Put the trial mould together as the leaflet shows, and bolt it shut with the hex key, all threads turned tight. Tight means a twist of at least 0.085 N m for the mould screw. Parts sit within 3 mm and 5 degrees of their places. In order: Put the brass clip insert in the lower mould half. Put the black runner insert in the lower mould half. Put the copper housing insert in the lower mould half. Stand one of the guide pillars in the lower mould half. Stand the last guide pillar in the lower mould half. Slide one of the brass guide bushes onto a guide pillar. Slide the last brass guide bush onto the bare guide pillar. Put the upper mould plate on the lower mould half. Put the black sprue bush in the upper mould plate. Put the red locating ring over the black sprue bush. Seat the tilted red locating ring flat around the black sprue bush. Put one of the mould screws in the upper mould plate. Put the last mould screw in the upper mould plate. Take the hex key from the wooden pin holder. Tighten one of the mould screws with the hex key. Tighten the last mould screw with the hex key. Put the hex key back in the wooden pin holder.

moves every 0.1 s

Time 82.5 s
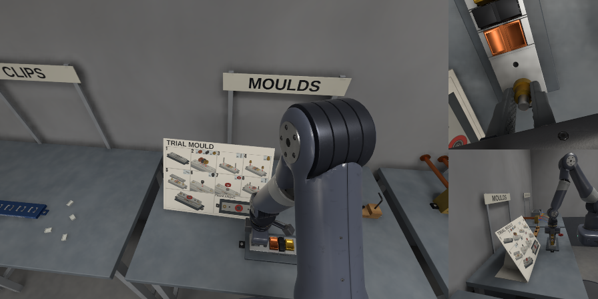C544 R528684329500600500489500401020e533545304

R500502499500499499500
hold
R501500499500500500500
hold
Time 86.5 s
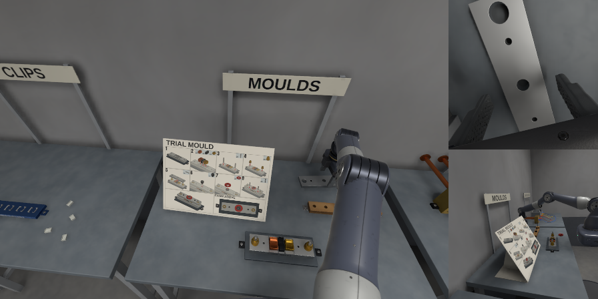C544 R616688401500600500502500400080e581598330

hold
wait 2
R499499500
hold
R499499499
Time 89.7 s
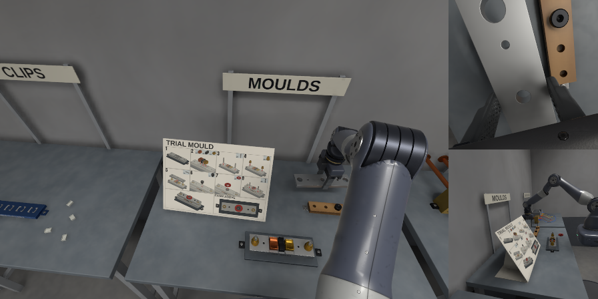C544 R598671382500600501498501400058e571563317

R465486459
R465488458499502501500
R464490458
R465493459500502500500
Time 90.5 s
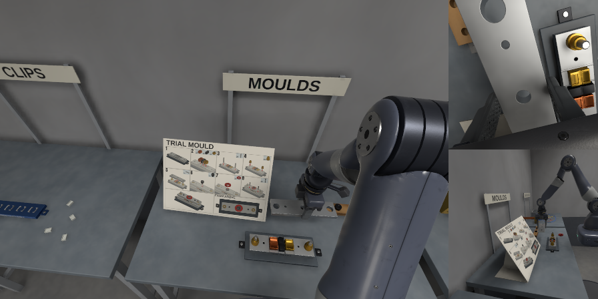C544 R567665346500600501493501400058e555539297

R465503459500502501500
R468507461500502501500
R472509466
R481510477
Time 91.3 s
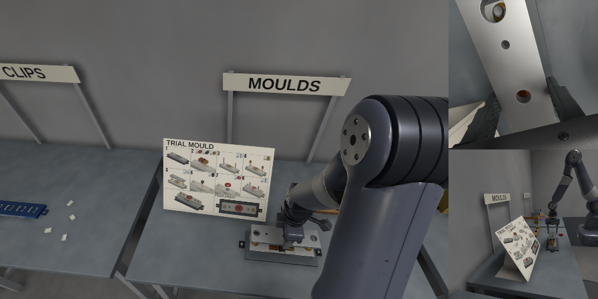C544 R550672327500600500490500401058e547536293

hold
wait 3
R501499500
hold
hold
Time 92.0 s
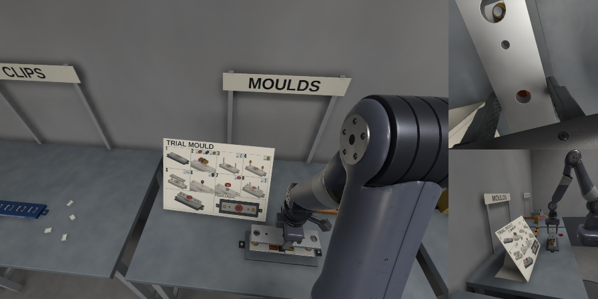C544 R550673327500600500489500401058e547536293

hold
R501505499
R501511499500499500500
R501514499
R501513499
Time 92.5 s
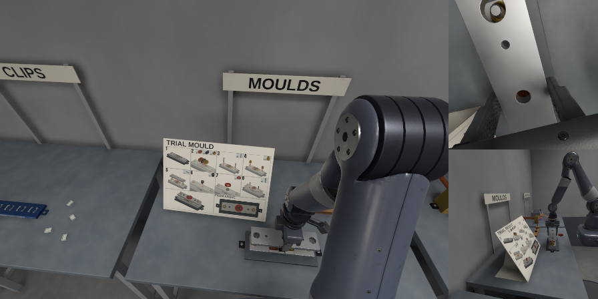C544 R550677327500600500490500400058e548539298

R500510499
R500508499
R500509499
R501510499
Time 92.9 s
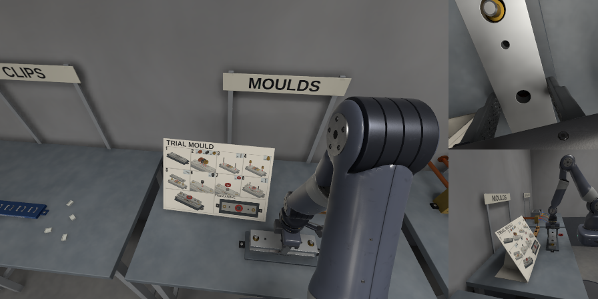C544 R550682327500600500490500400058e548542303

R501507499
hold
hold
R500501499500500500514
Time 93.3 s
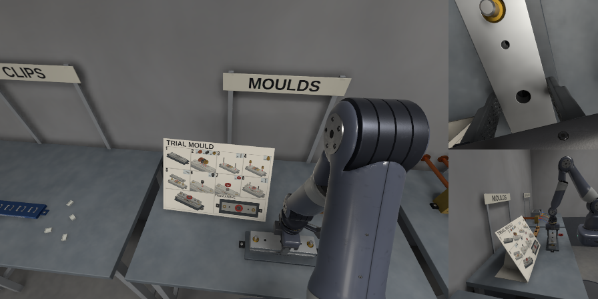C544 R551684327500600500490500400058e548544304

hold
hold
hold
R500497499500500500474
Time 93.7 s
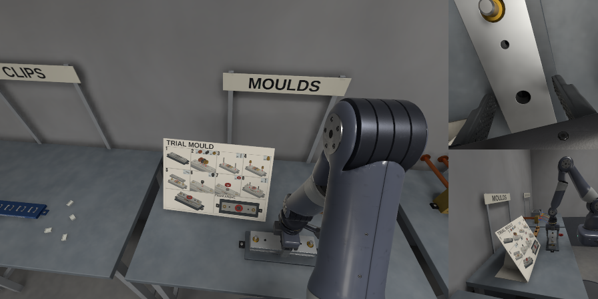C544 R550684327500600500490500400072e548544305

R500488499
R503479501
R516474508
R530474517
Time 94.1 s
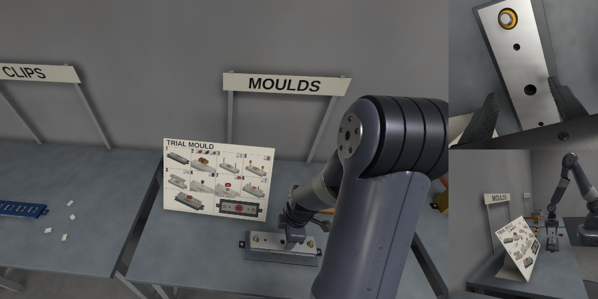C544 R555675329500600500490500400058e549539298

R540482523
R545490526
R548496527
R548500527
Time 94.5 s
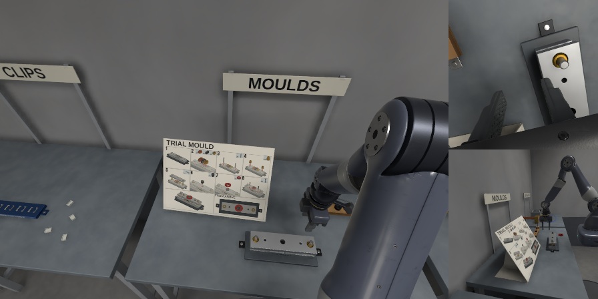C544 R574671341500600500490500400046e559540298

R548503527
R548504527
R547506527
R547508528
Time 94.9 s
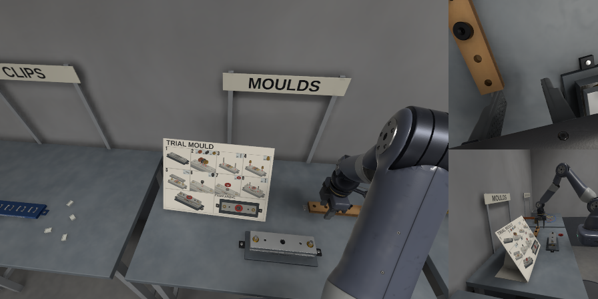C544 R595674353500600500490500400046e570548304

R547510527
R544512525
R538514522
R529514517501501500500
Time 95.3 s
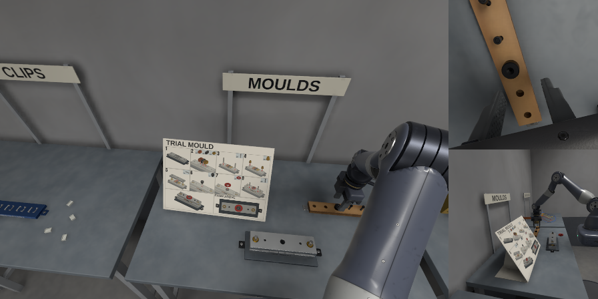C544 R613679363499600500490500401046e580560311

R517512510
R508509504
R502504500
hold
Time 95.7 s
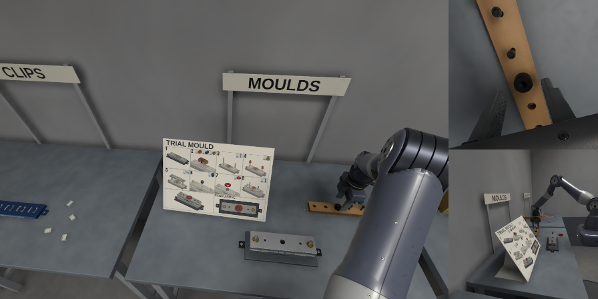C544 R616683365499600500489500401046e584566313

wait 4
R499498499
hold
R499499499
hold
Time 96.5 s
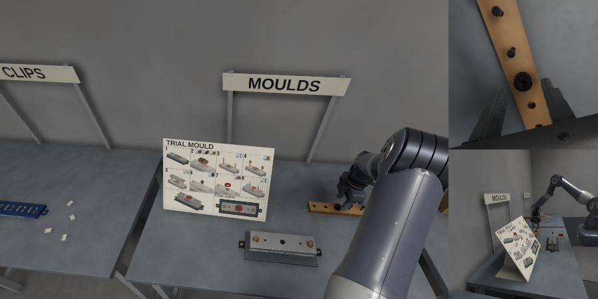C544 R616683365500600500489500401046e583565313

hold
R500508499
R500517499
R500519499
R499515499
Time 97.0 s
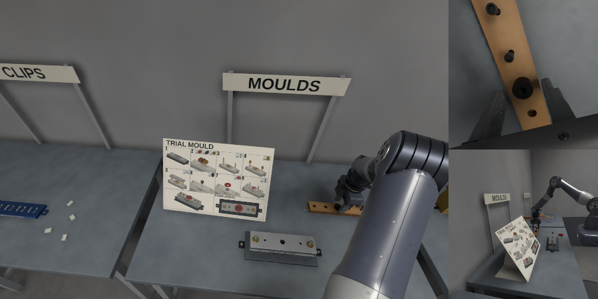C544 R616688365499600500489500401046e585569315

R500508500
hold
hold
R499499499500500500460
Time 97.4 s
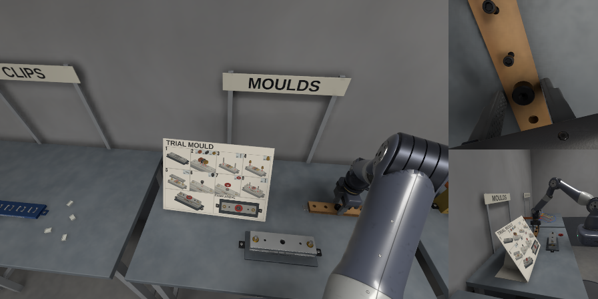C544 R616691365500600500489500401046e585570316

R499499499500500500460
R500499499500500500460
R500499499500500500466
hold
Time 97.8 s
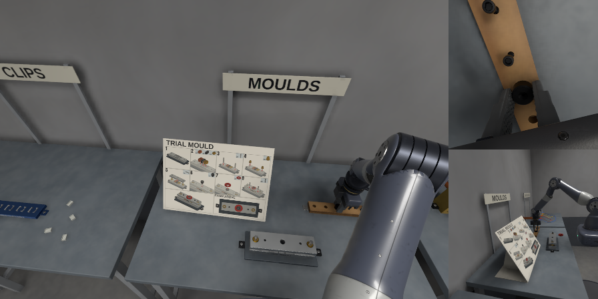C544 R616691365499600500489500401025e585570316

hold
R500497499
R500489499
R498479498
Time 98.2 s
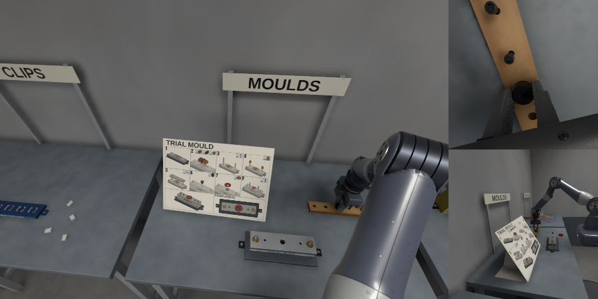C544 R616688365499600500489500401025e585569316

R491468494
R482462489
R471466482
R462474476
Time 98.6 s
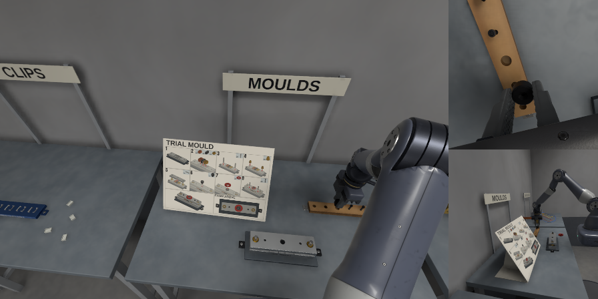C544 R607674359500600501489500401025e578557309

R455480473
R454485472
R453490472
R452494472
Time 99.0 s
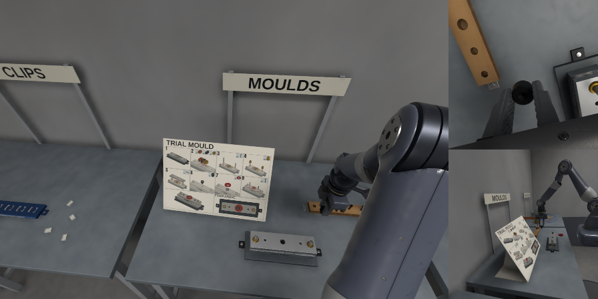C544 R586668348500600501489500401025e567544300

R452496471
R452498471
R453501471
R454504472
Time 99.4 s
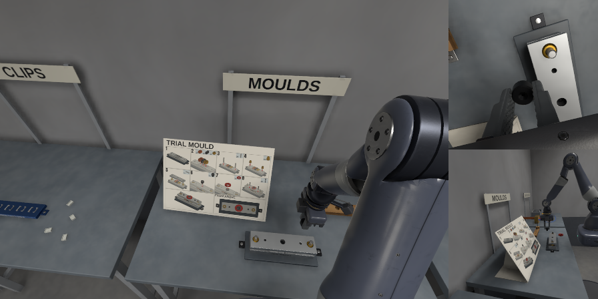C544 R566668336500600501489501401025e556538294

R457507474
R462509477
R473510484
R485509491
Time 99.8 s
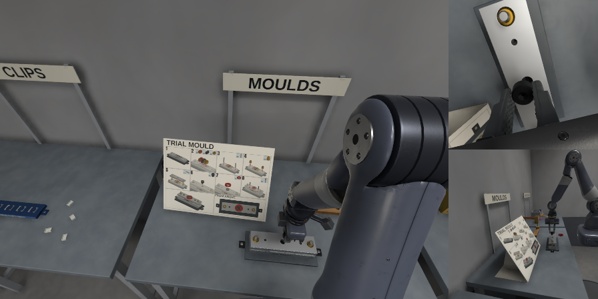C544 R551672328500600500489500401025e548536293

R494507496500500500500
R498504498
hold
hold
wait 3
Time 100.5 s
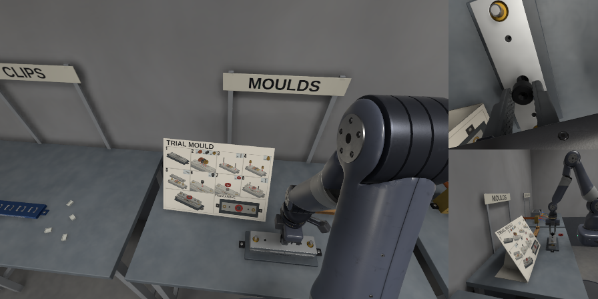C544 R550674327500600500489500401025e547537295

R502500500
hold
hold
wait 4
R500503499
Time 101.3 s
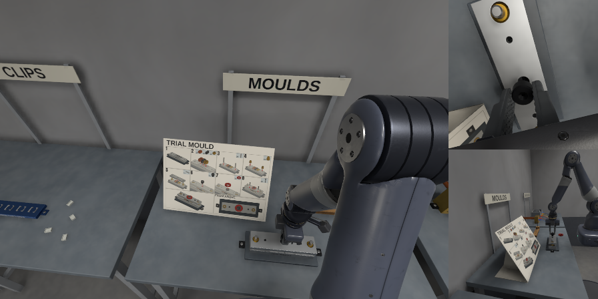C544 R550674327500600500489500401025e547537295

R500506499500499500500
R500507499
R500507499
R501507499
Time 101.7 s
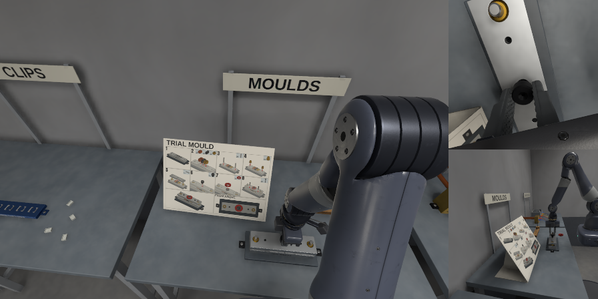C544 R550677327500600500490500400025e548539298

R501508499
R500509499
R500511500
R500513499
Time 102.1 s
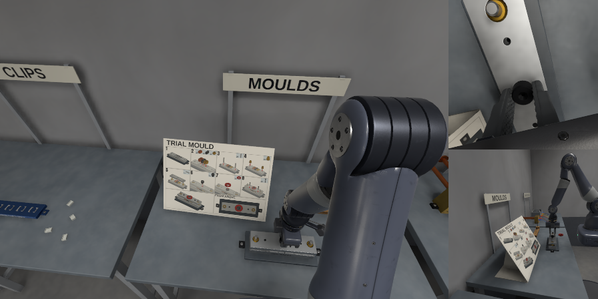C544 R550680327500600501490501400025e548541301

R501513499
R501510499
hold
R501504499
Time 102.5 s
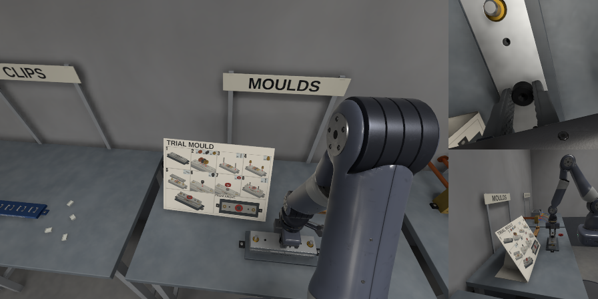C544 R550681327500600500490500400025e548542302

R501500499
R500499499
hold
hold
R501499499500500500515
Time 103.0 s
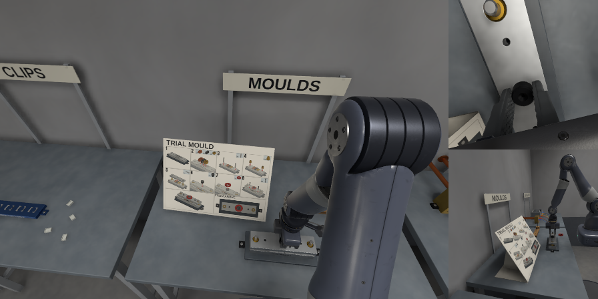C544 R550681327500600500490500400025e548542301

hold
hold
hold
R500494500500500500530
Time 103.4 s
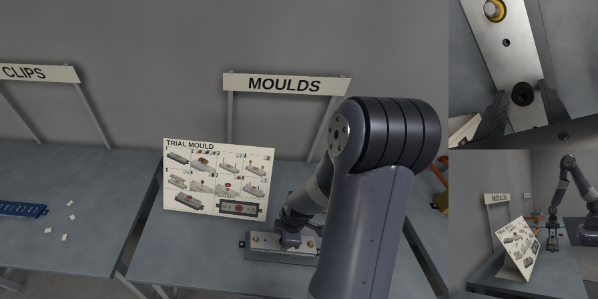C544 R550681327500600500490500400040e548542301

R500484500
R509477495
R524474487
R537480481
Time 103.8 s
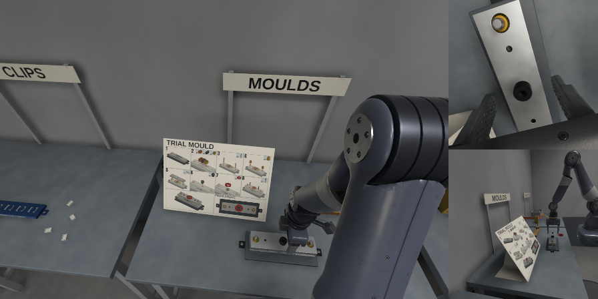C544 R555672325500600500490500400070e550536292

R544490478
R547500477
R548506476500500500500
R547511476
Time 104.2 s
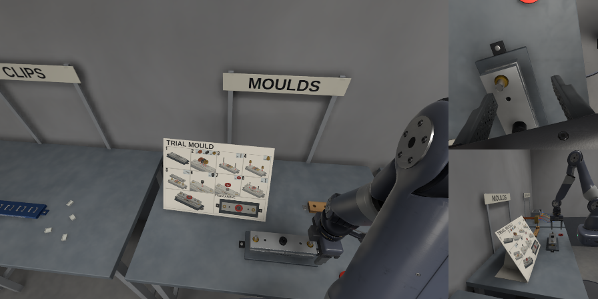C544 R574671315499600501490500400070e561534285

R547514477
R545518478
R544523479
R537527481
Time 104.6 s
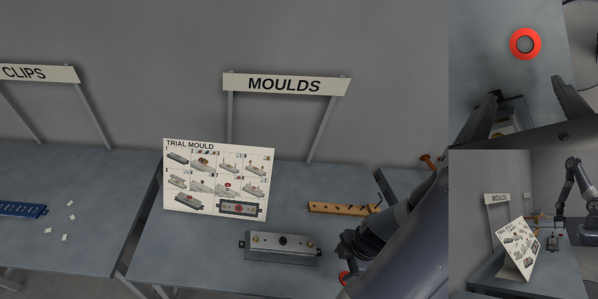C544 R593678305499600501490501400070e576539286

R527528486
R515523492
R506515497
R502508499
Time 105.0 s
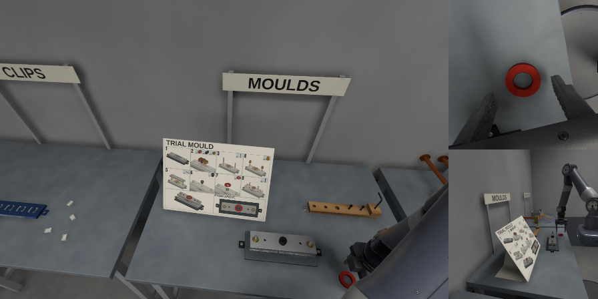C544 R601688301500600500490500400070e587547289

hold
hold
hold
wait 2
R499501500
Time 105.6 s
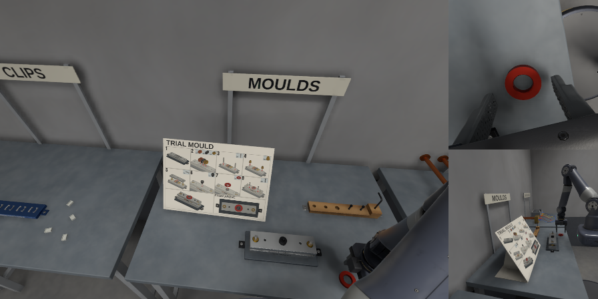C544 R601689301500600500490500400070e588547290

hold
hold
R500499499
hold
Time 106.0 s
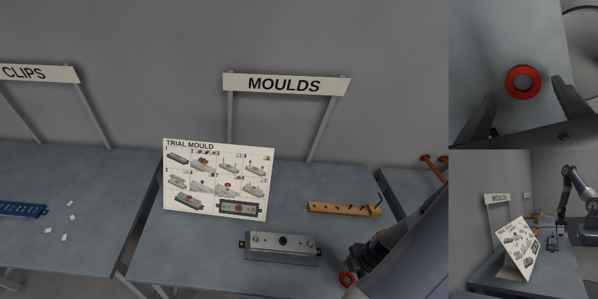C544 R601689301500600500490500400070e588548290

R500501499
R500508500
R500515500
R500517499
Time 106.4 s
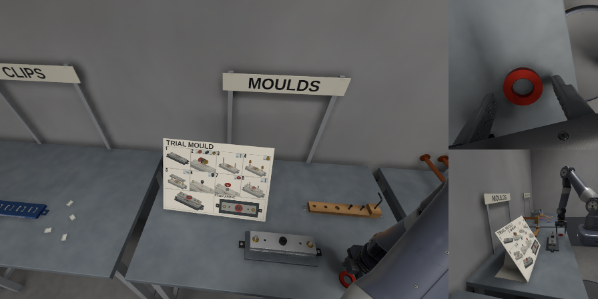C544 R601693301500600500490500400070e590550292

R500515499
R500508500
R500502500
hold
